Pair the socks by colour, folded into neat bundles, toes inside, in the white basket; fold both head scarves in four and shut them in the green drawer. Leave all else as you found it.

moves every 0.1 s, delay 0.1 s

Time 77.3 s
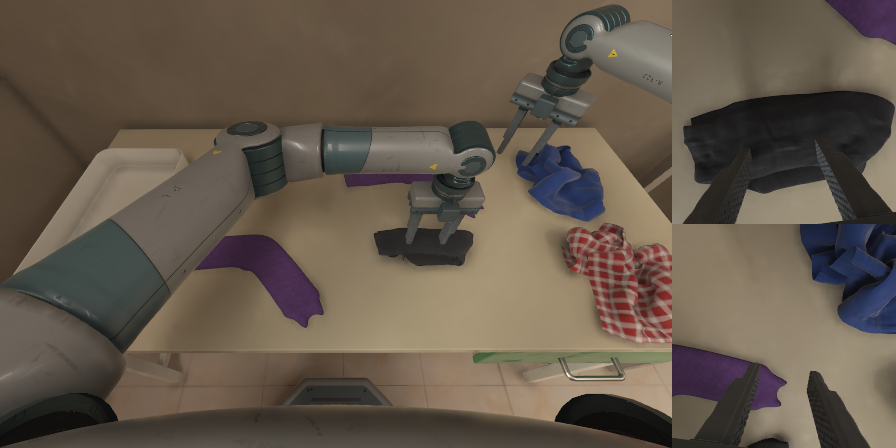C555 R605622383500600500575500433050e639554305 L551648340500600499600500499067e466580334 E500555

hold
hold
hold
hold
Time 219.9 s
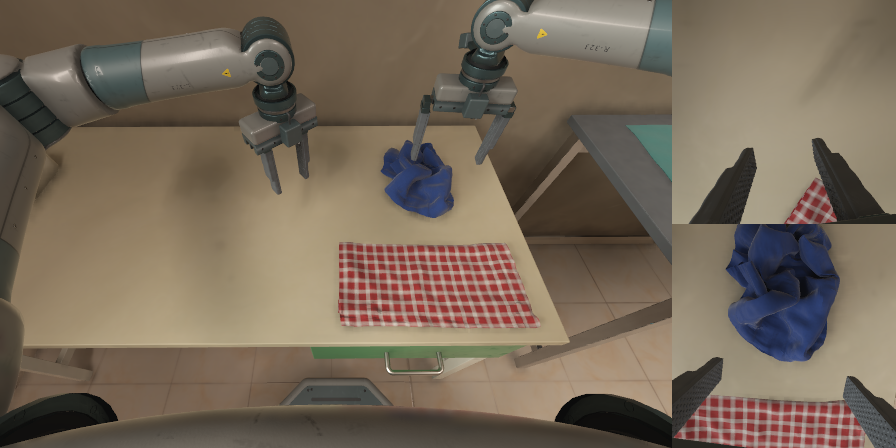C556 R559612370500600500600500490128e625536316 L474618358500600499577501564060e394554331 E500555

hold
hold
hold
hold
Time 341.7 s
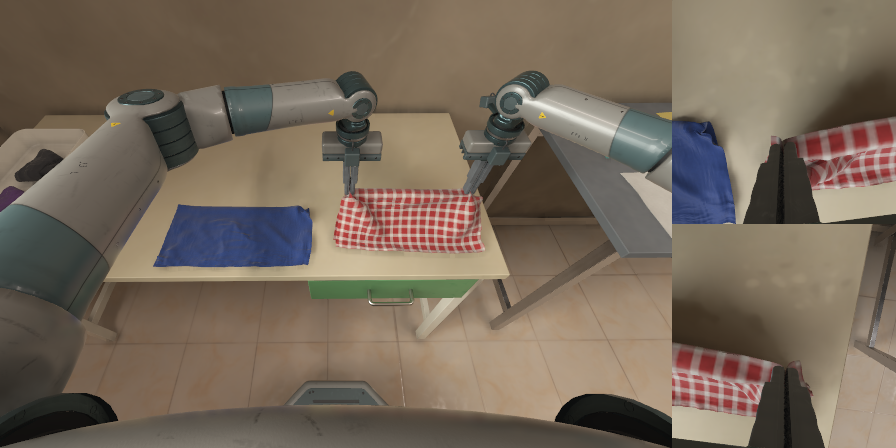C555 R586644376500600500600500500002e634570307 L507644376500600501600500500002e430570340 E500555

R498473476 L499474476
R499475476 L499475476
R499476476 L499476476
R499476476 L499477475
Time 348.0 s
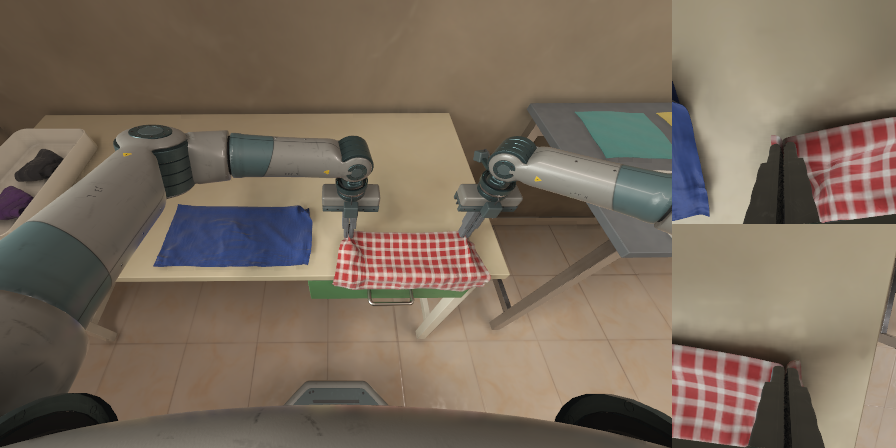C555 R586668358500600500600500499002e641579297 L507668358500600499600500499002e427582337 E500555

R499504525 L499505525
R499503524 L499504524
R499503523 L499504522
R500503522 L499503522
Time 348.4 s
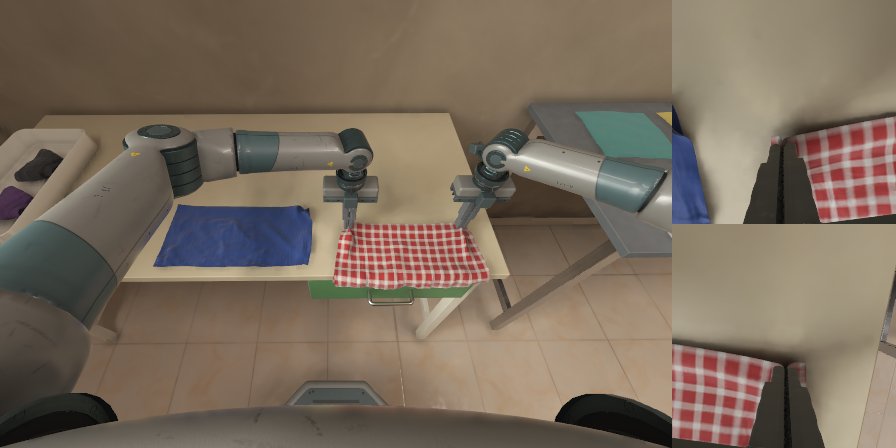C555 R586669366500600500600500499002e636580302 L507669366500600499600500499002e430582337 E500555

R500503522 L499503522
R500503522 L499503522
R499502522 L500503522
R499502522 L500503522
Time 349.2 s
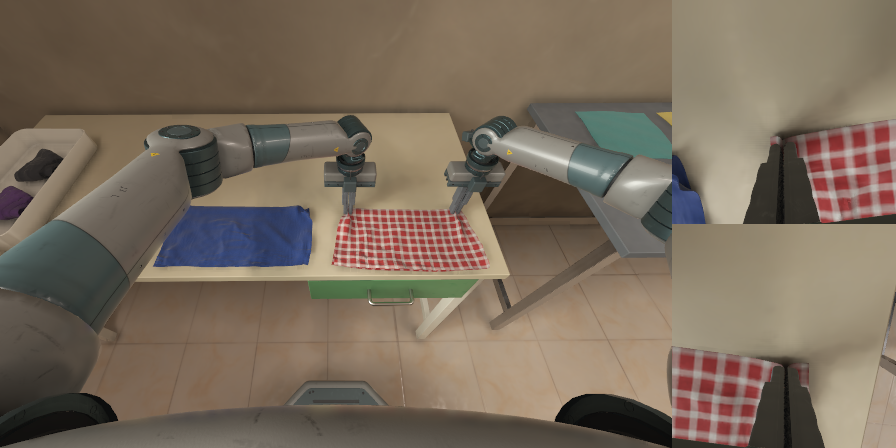C555 R586672381500600500600500499002e627582310 L507672381500600499600500499002e438583337 E500555

R500501513 L499502513
hold
hold
R499499499
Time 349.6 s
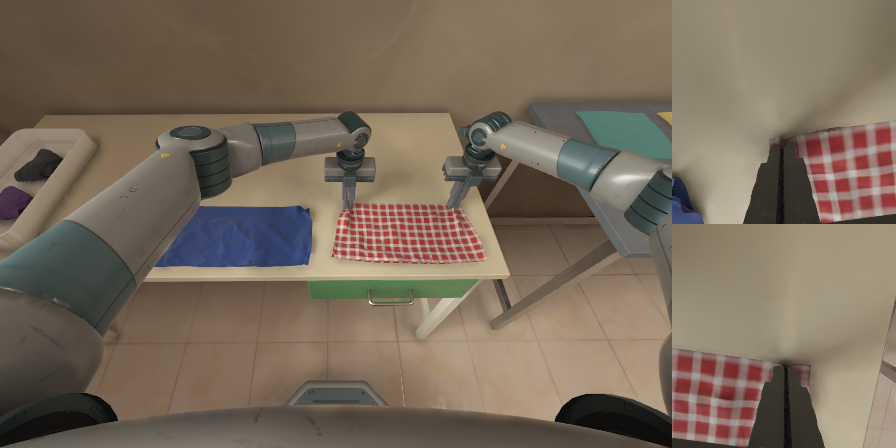C555 R586673386500600500600500499002e624582313 L508674386500600500600500499002e442583337 E500555

hold
hold
hold
R499500499 L499500499
L499501499
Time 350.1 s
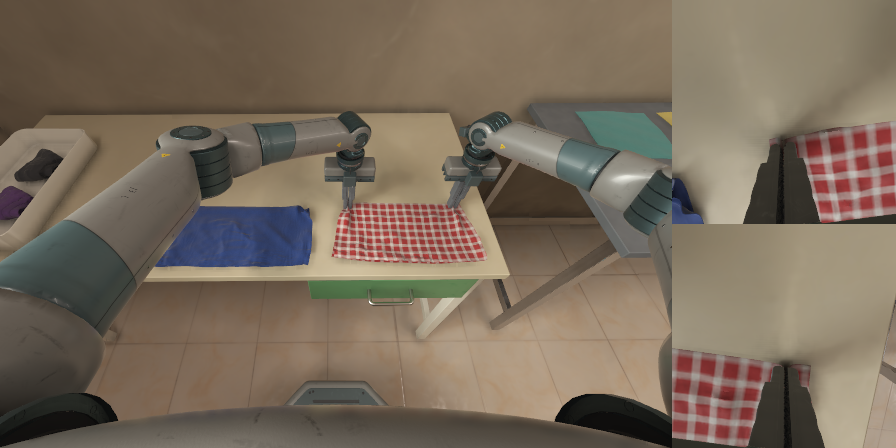C555 R586673386500600500600500499002e624583313 L508674387500600500600500499002e442583337 E500555

R499500499
L499501499
R499500499 L499501498
R500499499500500500510 L498500498500500500510
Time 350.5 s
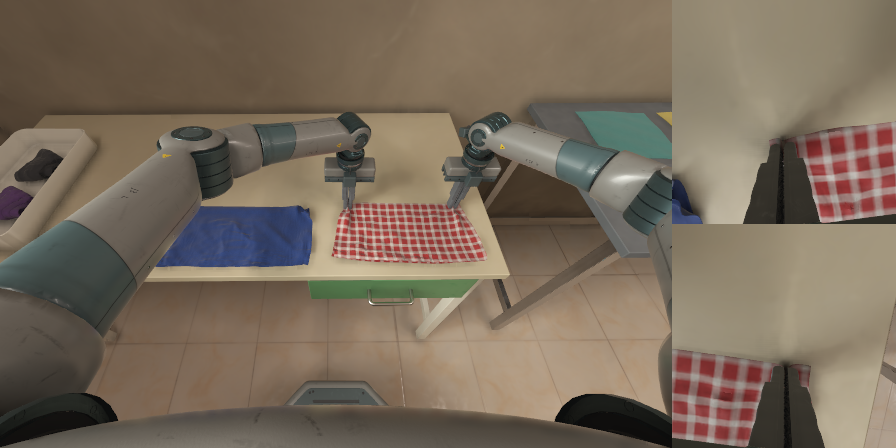C555 R586673387500600500600500499002e623583313 L507674387500600500600500499002e442583337 E500555

R501498499500500500505 L497497499500500500506
R502497499 L495497499
R502498499500500500506 L495498499500500500506
R503500499500500500510 L494501499500500500512
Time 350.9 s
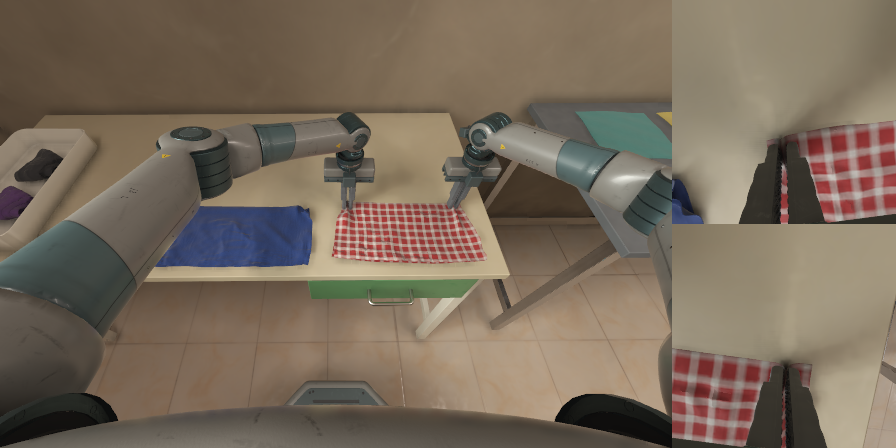C555 R586673387500600500600500499005e624583313 L507674387500600500600500499007e441583337 E500555

L495502499
R503500499500500500505 L494502499500500500506
R503499499 L495502499
R503499499500500500505 L494502498500500500506
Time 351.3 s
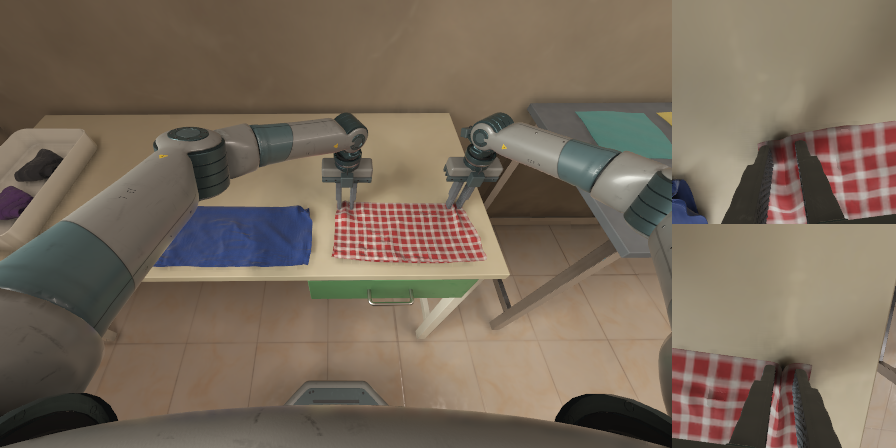C555 R587674387500600500600500499020e624583313 L506675387500600500600500499025e440583337 E500555

R503500499 L494501498
R503500499500500499505 L494501498500500500506
R503500499 L494501499
L495501499
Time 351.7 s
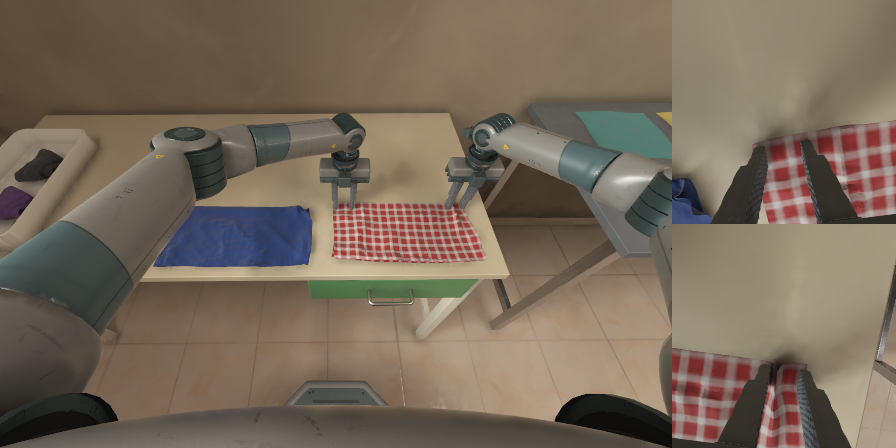C555 R589674387500600500600500499030e624583312 L504675387500600500600500499036e439583337 E500555

R501499499500500500500
hold
hold
hold
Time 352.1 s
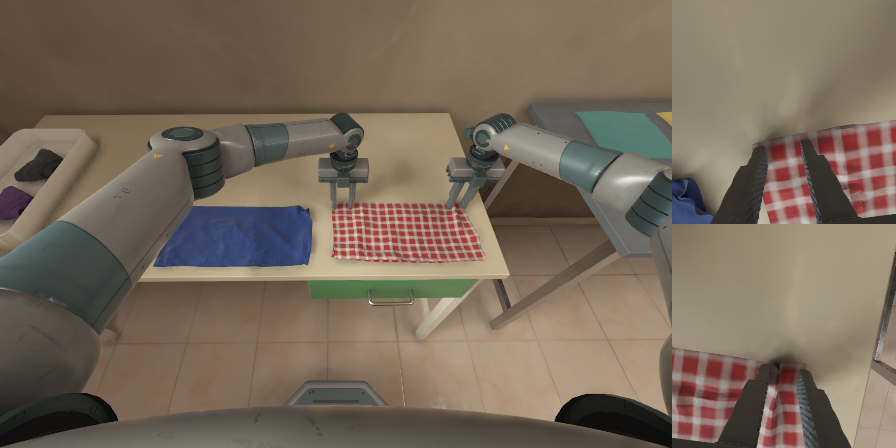C555 R589674387501600500600499499030e624583312 L503675387500600500600500499036e438583337 E500555

R499492499 L497494498
R499485499 L497486498
R499478499 L498479499
R498475497500501501500 L499475499501499499503
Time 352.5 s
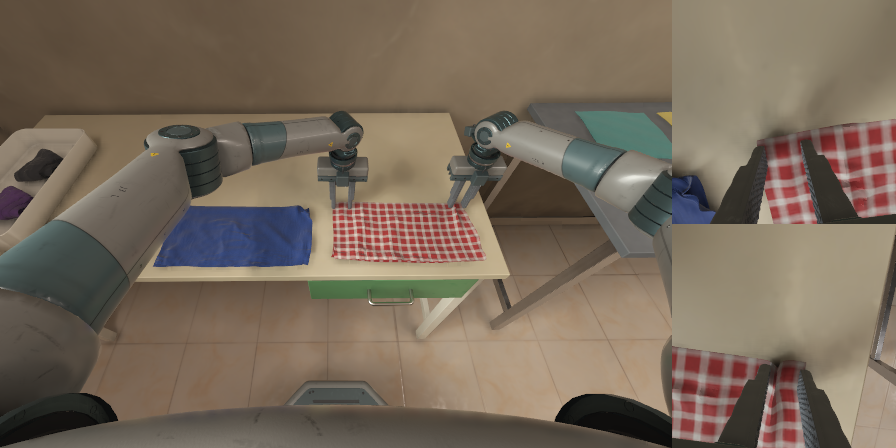C555 R589673386500600500600500499030e625582312 L503673387500600500600500499037e437583337 E500555

R495472492500505501500 L500470499
R492468487500509500503 L500466499
R489466483500513500500 L499462499500500500500
R488467480500515500500 L499463499
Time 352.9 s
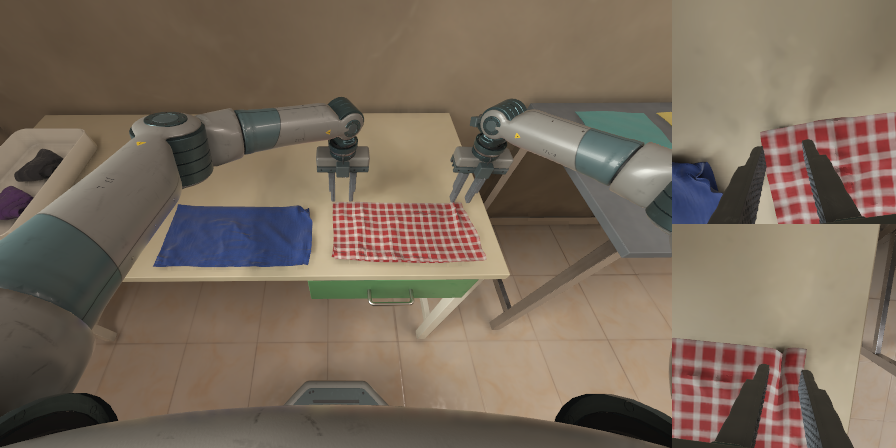C555 R588663384500600500600500493033e628578311 L503663386500600501600500500040e434578338 E500555

R485476477501517501500 L499470499
R482487475502519502500 L499480498499500500503
R479497473503521503500 L499488498
R478502473503522503500 L499491499
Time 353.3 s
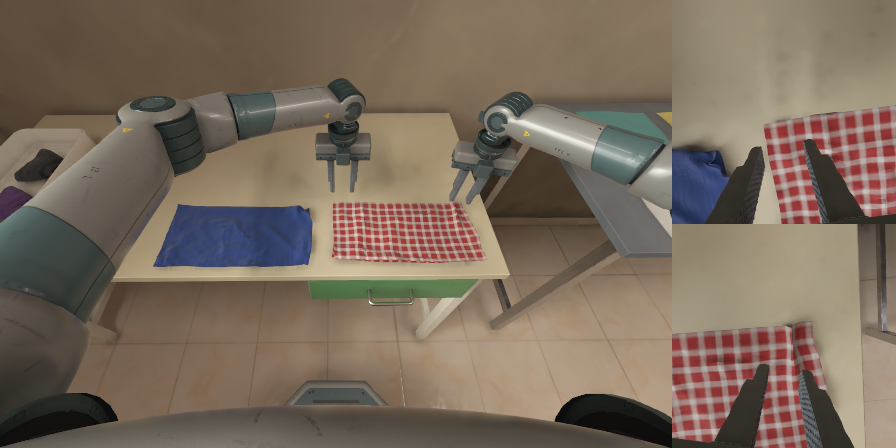C555 R583656377499600502596501474033e632575308 L503654387500600500600500500043e433572340 E500555

R478503472503522503500 L499492499
R478503472503522503500 L499492499
R478502472503522504500 L499492499
R478503472503522504500 L499492499
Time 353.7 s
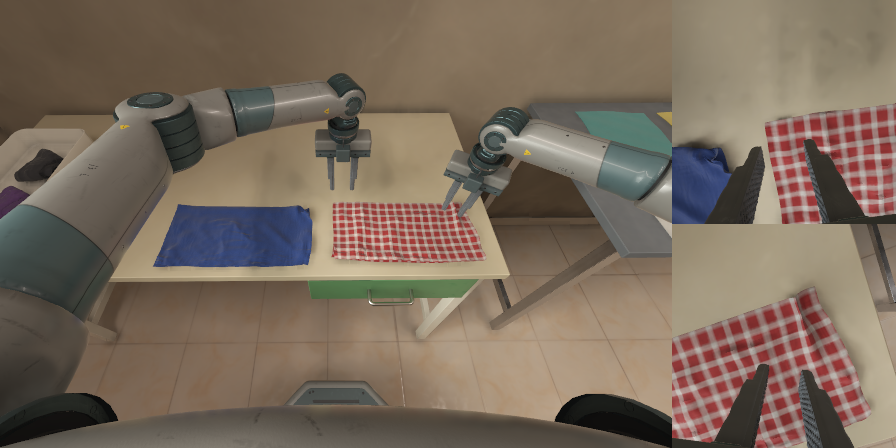C555 R577657370497600506588505453033e636578303 L503652387500600500600500500043e432571340 E500555

R478503472503523504500 L499492499
R478503472503523503500 L499492499
R478503472503522503500 L499492499
R478503472503522503500 L499492499
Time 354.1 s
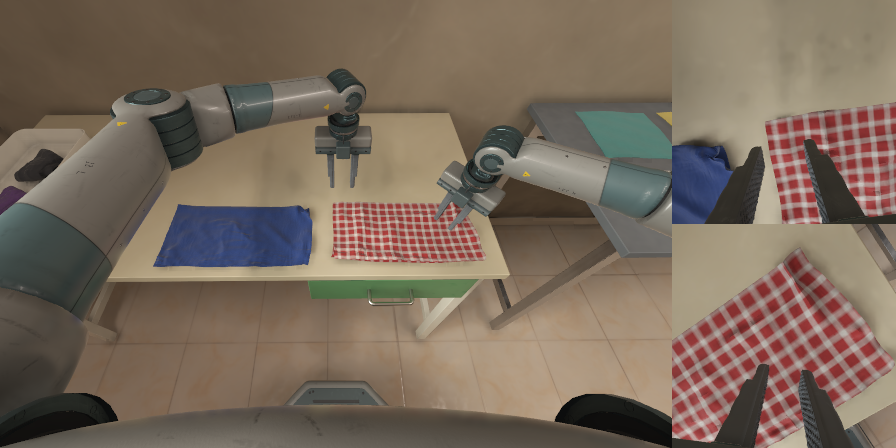C555 R570659360495599511571511431033e638581299 L503650387500600500600500500043e432570340 E500555

R478503472504522503500 L499492498
R478503472504522503500 L499492498
R478503473504522503500 L499492499
R478503473503522503500 L499492499
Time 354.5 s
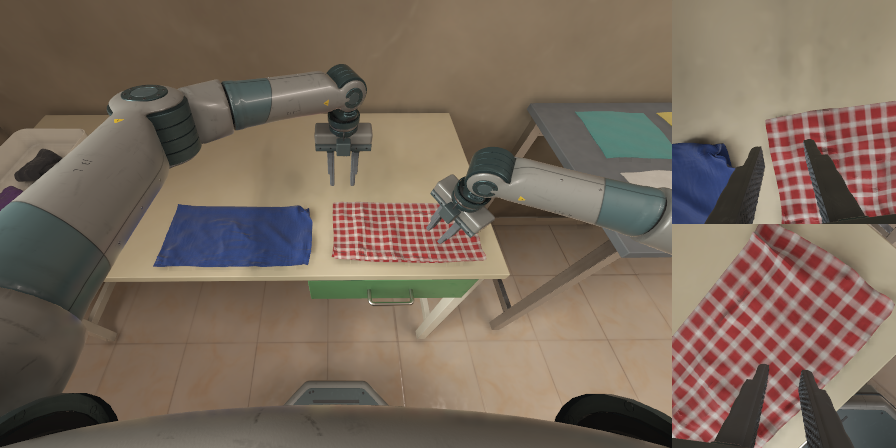C555 R563660351496599517552517416033e638585297 L503648387500600500600500500043e432568340 E500555

R478502473503522504500 L499492499
R477503472503522504500 L499492499
R478503472504522503500 L499492499
R478503472504522503500 L499492499
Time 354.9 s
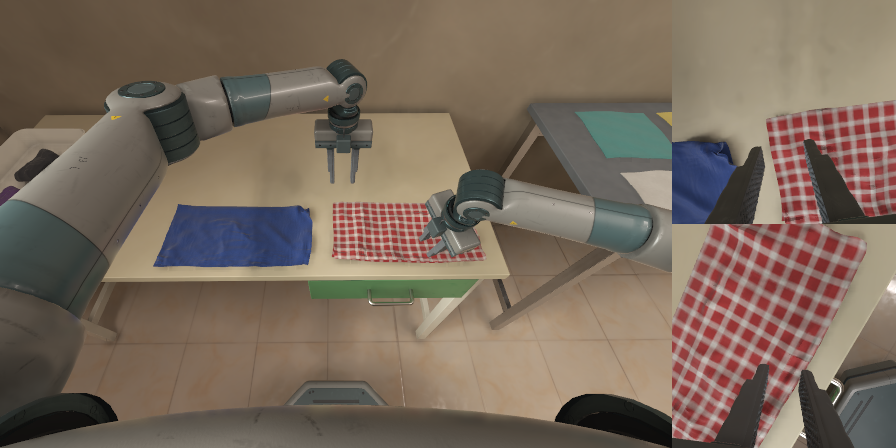C555 R556661343496598521529521407033e637590295 L503645387500600500600500500043e432567341 E500555

R478503472503523503500 L499492499
R479502474503522503500e484521503 L499492499
R485501481502516502500
R491501489
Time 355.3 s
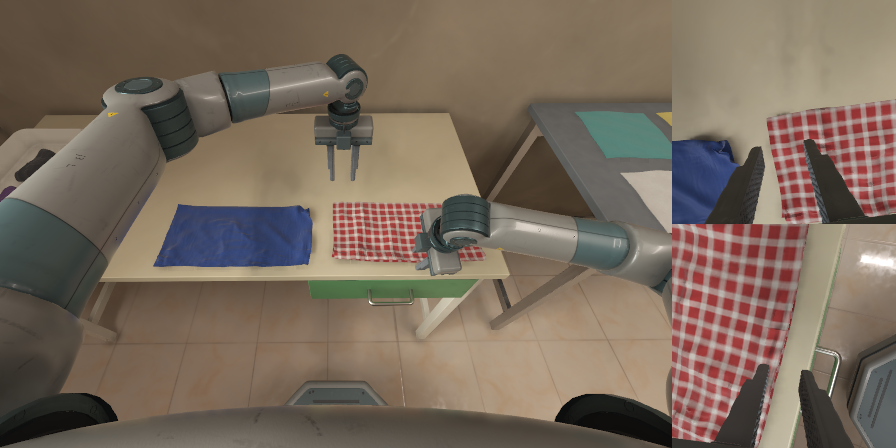C555 R549662335499597525505525403033e632598295 L503643387500600500600500500043e432566341 E500555

hold
hold
hold
hold
B496502500
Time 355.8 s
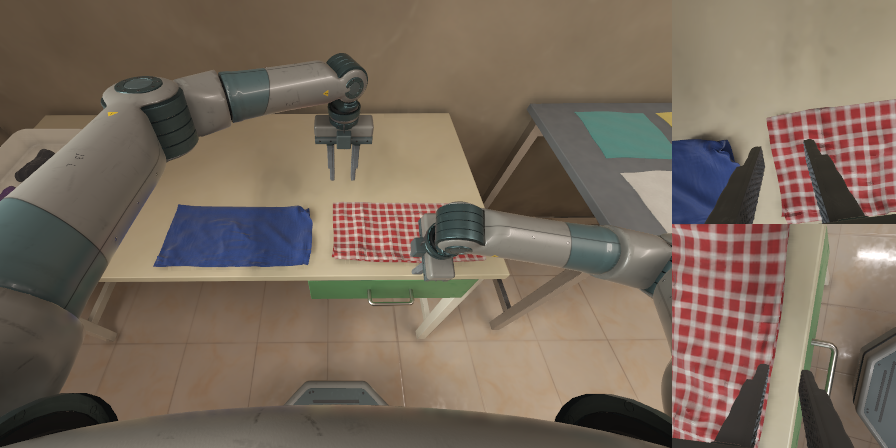C555 R548663333500597526500526403033e630600296 L503643387500600500600500500043e432566341 E500555

B485507500
B471514500
B461520500
B460521500
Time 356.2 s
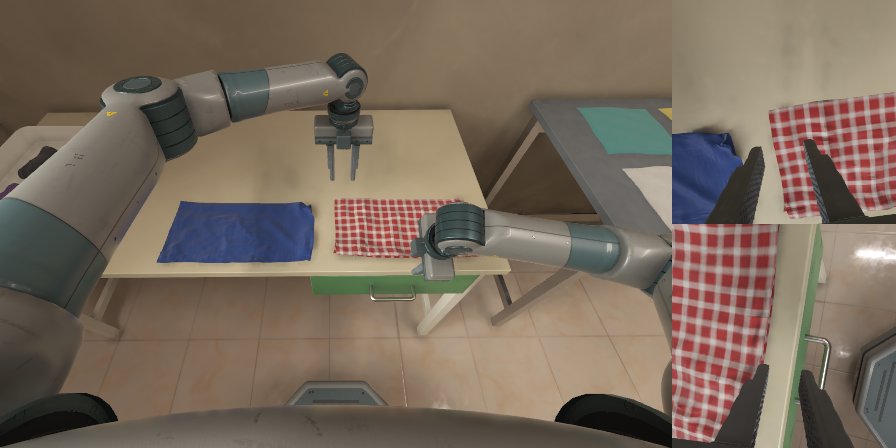C556 R547664331499597525500525403033e629600293 L502644385500600499600500500043e430565338 E500555

B467517500
B480509500
hold
hold
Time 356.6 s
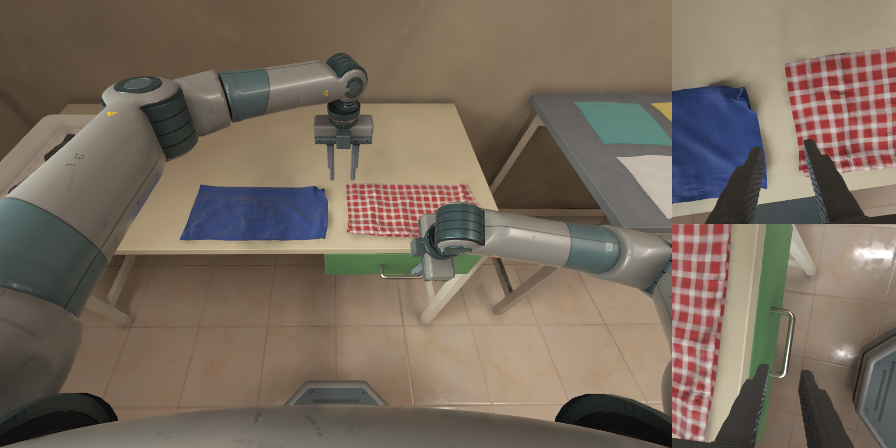C555 R549662334500596527500527404033e632600299 L504642388501600500600499500043e434566344 E500555

hold
hold
hold
hold
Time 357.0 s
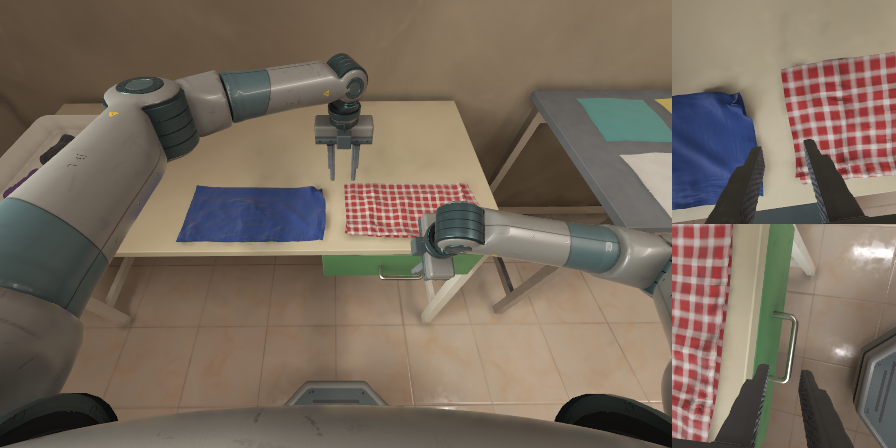C556 R548663333500597526500526403033e630600295 L503643386500600499600500500043e431565340 E500555

hold
hold
hold
hold
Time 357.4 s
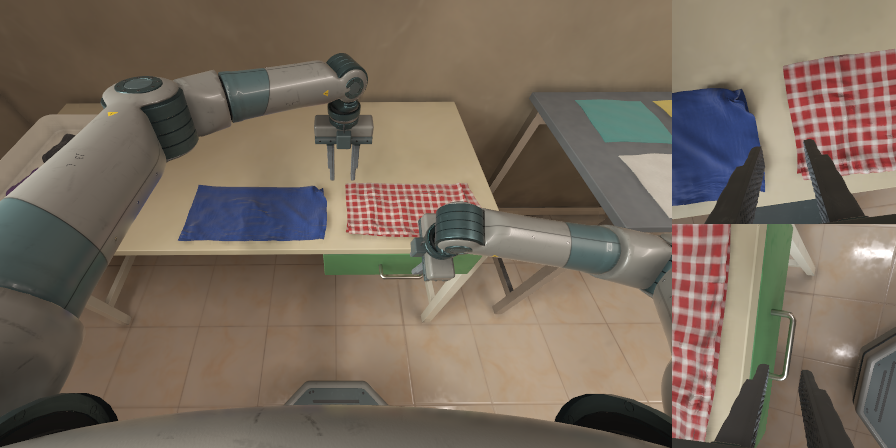C555 R548663333500597526500526403033e631600296 L503643387500600500600500500043e432566341 E500555

hold
hold
hold
R499514502
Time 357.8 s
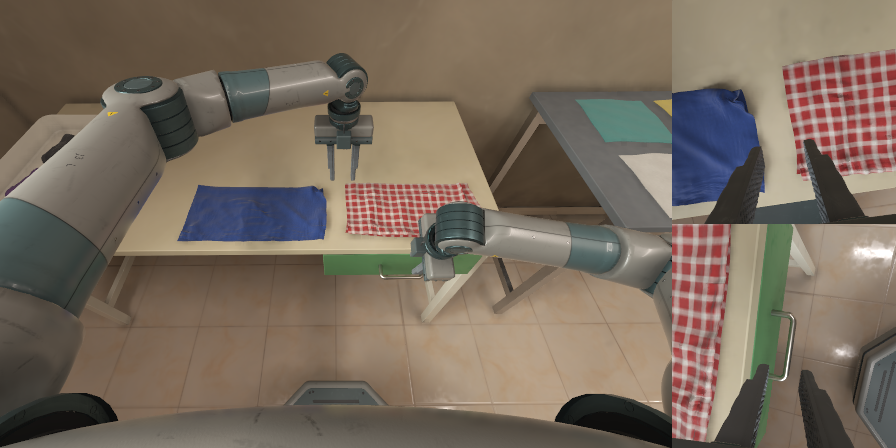C555 R548663333500597526500526403033e631600296 L503643387500600500600500500043e432566341 E500555

R498528504
R498540505
R497544505500499500500
R497545506
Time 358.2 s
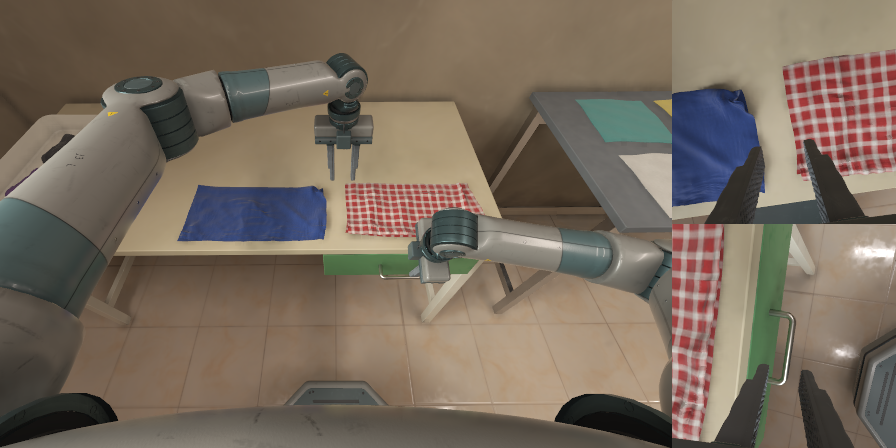C555 R548670334500597526500526403033e630603295 L503643387500600500600500500043e432566341 E500555

R497545506
R498542507
R499539508
R499537508
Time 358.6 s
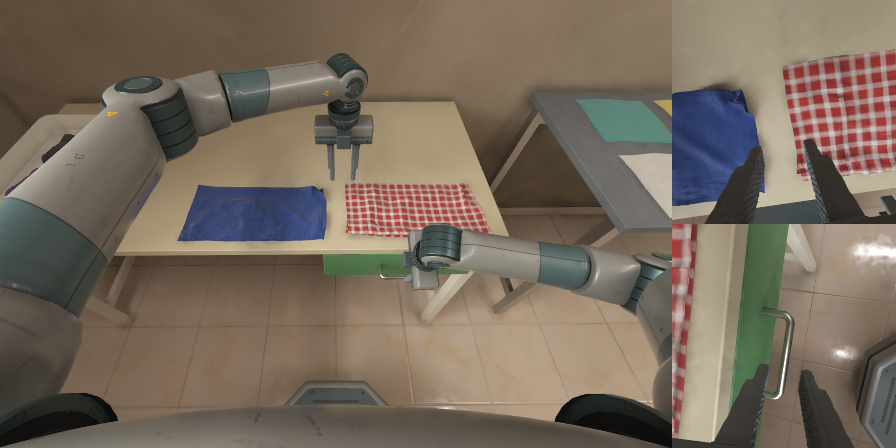C555 R547685337500597525501525403033e627609292 L503643387500600500600500500043e432566341 E500555

R499535508
R499530507
R500525506
R500520505
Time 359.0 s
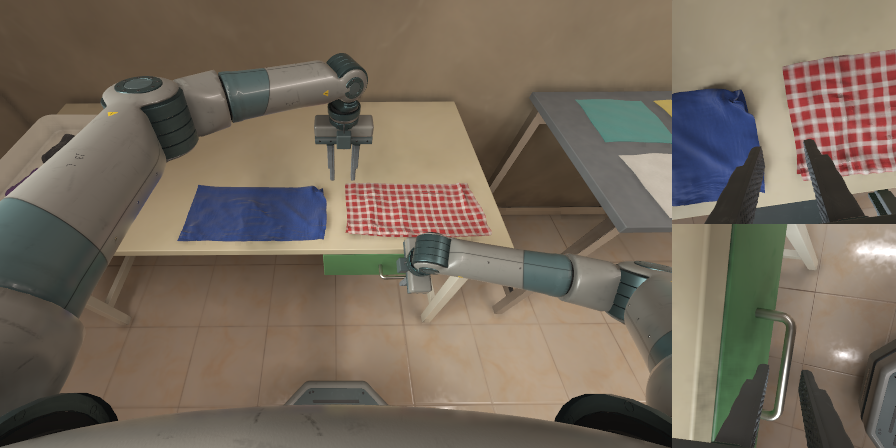C555 R547697339500597526501526403033e624613291 L503643387500600500600500500043e432566341 E500555

R499517505
R499511503
R499506501
hold
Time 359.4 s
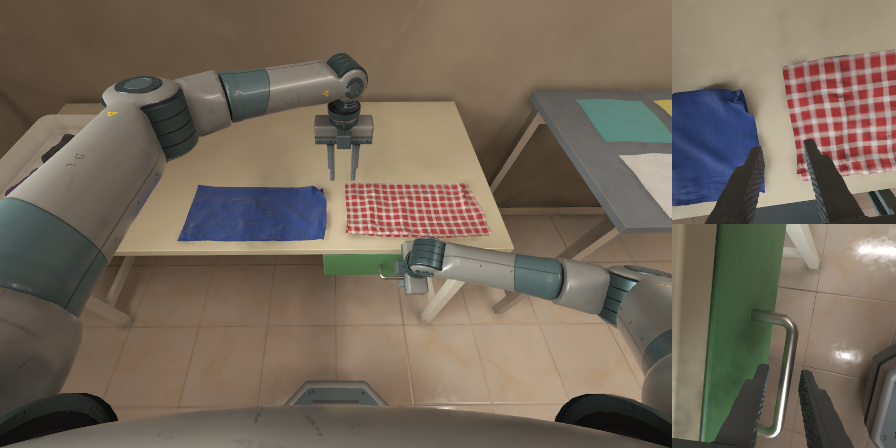C555 R547703341500597526501526403033e622615291 L503643387500600500600500500043e432566341 E500555

hold
hold
R500499499500500499467
hold
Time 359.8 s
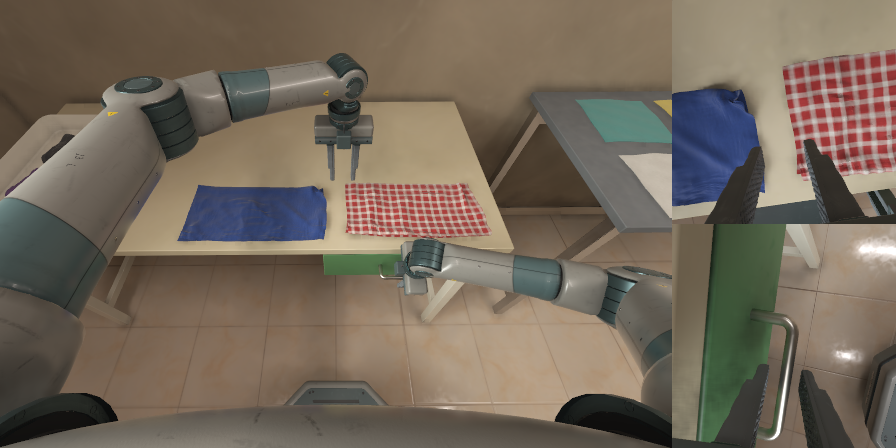C555 R547704341499597526501526403033e622615290 L503643387500600500600500500043e432566341 E500555

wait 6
R499499498
R499499496
R499499494
R499499492
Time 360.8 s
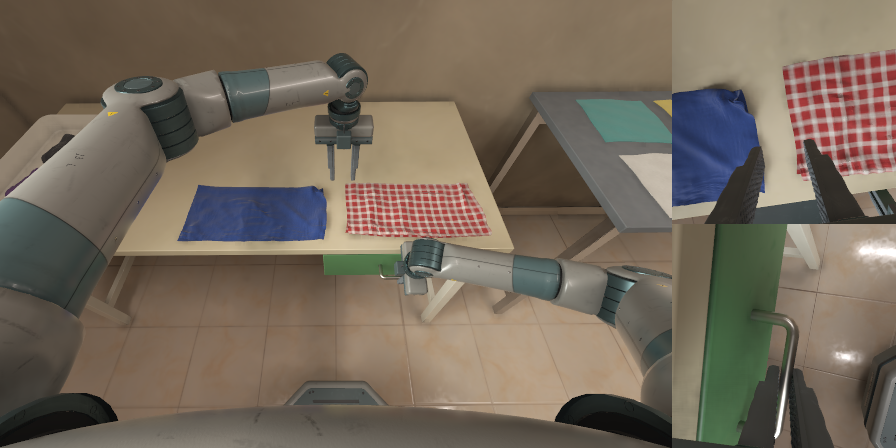C555 R547704341500597526501526403012e622615291 L503643387500600500600500500043e432566341 E500555

R499499490
R499499488
R499499486
R499499486
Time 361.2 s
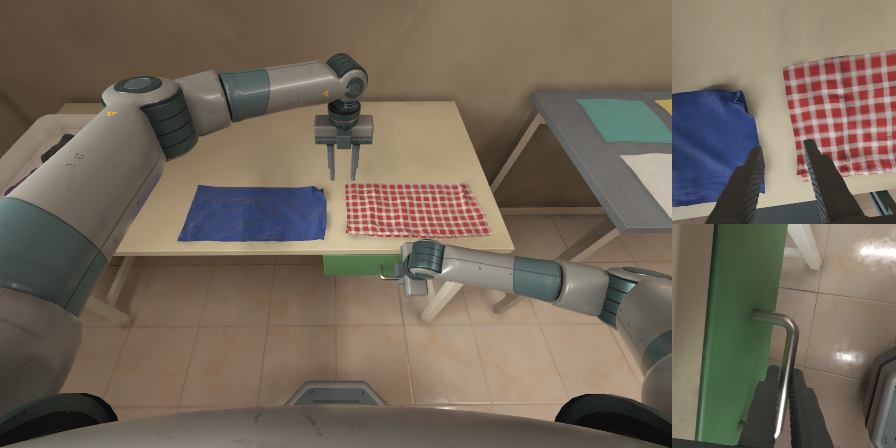C555 R547704340500596527501527404012e622616289 L503643386500600500600500500043e432565340 E500555

R499499486
R499499487
R499499487
hold
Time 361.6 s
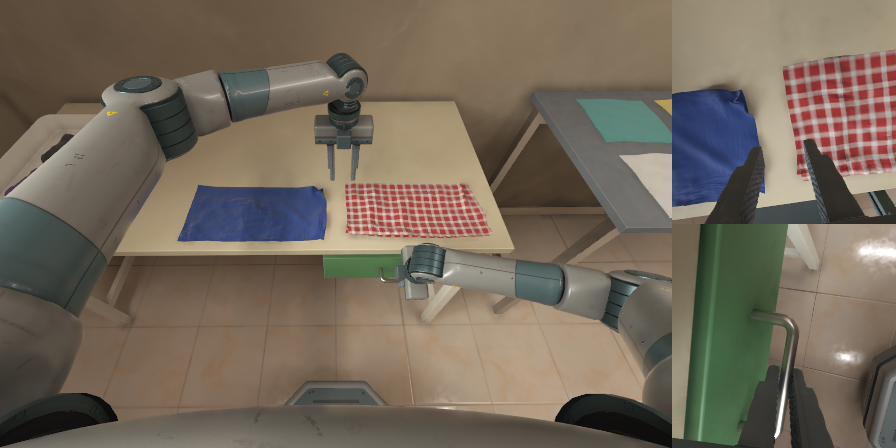C555 R547704338500596527501527404012e623616288 L503643386500600500600500500043e432565340 E500555

hold
hold
hold
R499498488498501501500
R499498482
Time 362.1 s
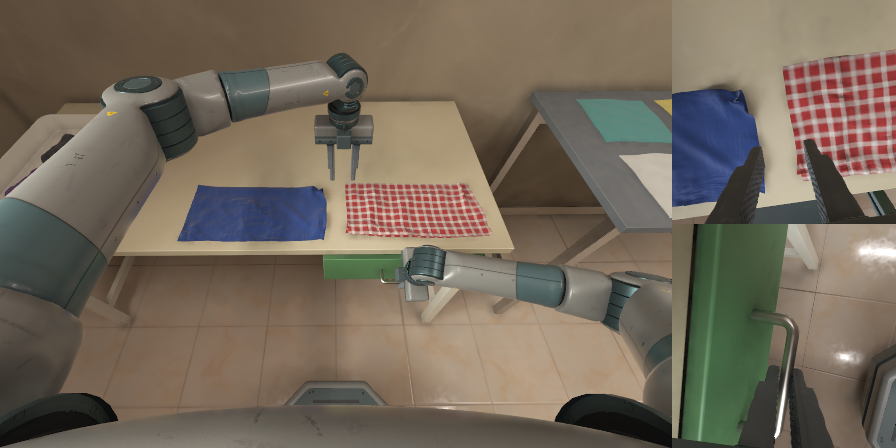C555 R547704337500596527501527404012e623616288 L503643386500600500600500500043e432565340 E500555

R499498478497501501500
R499498475496501501500e504498497
R499498473
R499498471496501501500
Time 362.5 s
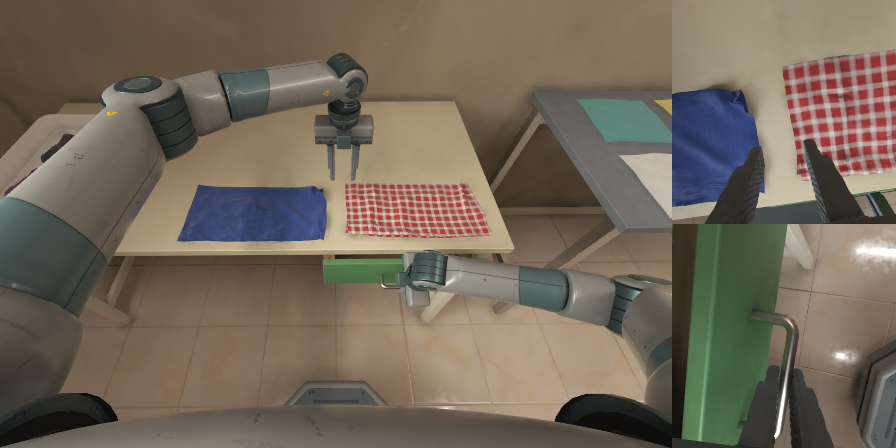C555 R547704333500597526501526403012e624616287 L503643386500600500600500500043e432565340 E500555

R499498470496501501500
R499498469495501501500
R499498469
R499498468495501501500
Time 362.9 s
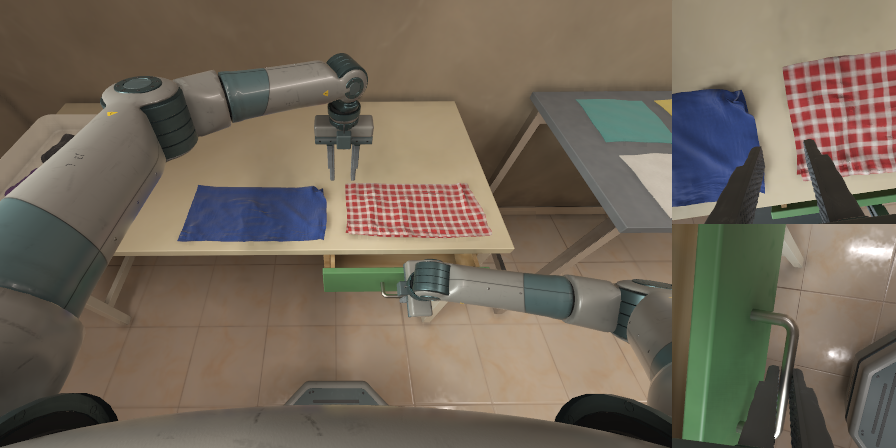C555 R547704327500597524501524403012e625616284 L503643386500600500600500500043e432565340 E500555

R499498468
R499498468495501501500
R499498469
R499497469496501501500
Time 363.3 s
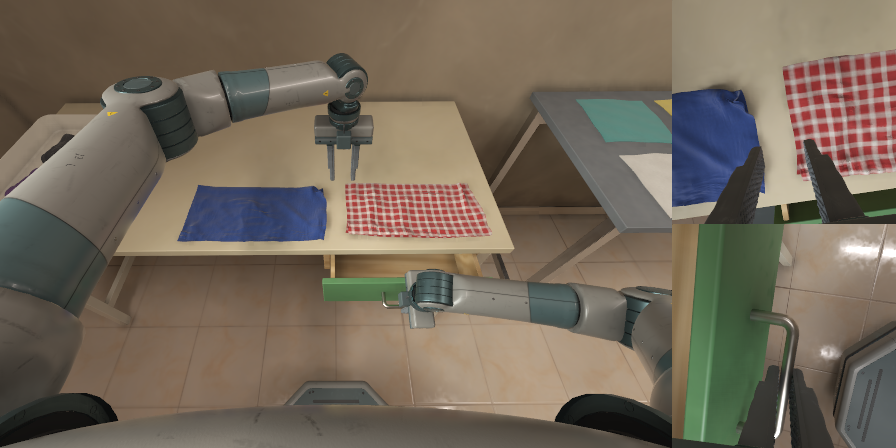C555 R547704318500598521501521402012e627617282 L503643386500600500600500500043e432565340 E500555

R499497468496501501500
R499497468495501501500
R499497469
R499497469495501501500
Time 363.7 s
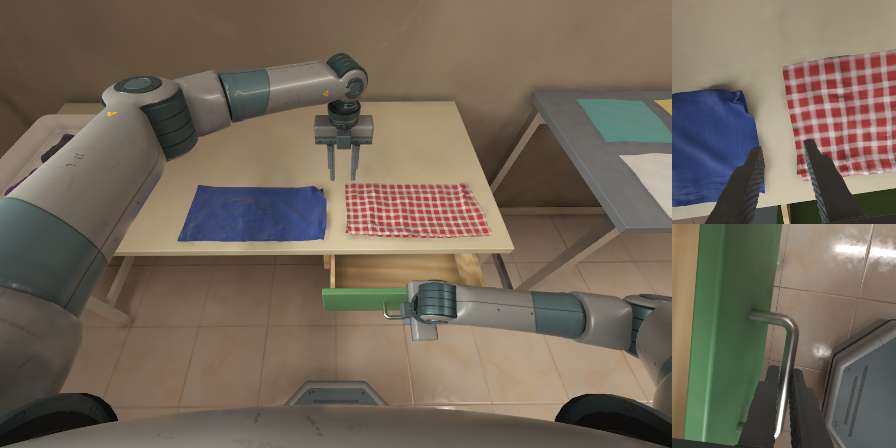C555 R547704311500598519501519402012e628618279 L503643386500600500600500500043e432565340 E500555

R499497468
R499497468495501501500
R499497468
R499497468495501501500
